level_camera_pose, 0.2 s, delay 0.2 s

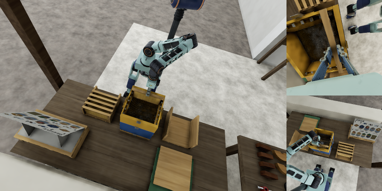R 169 870 596, 0 100 0, 28 0 96, 21. Base. Camera 1228, 12 83 54, 99 -15 0
R542718399500600500528500596021 B500500500

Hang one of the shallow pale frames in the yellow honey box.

R542721399500600500528500596000
